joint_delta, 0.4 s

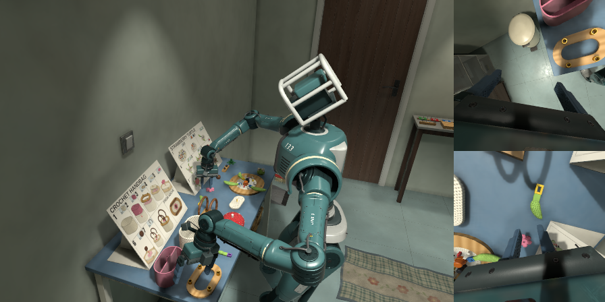R joints 80 49 -106 89 -102 66 -60, 492 -287 69, 6 -5 -100, 97 26 5, 32. L joints 31 79 -37 115 -116 80 -15, 426 417 189, 28 13 -95, -70 -65 -30, 110. Torso joints 420. Base. Camera 256 1146 1003, 8 -89 -45, -100 -10 2

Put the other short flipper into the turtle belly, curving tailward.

R481421522396562515451500
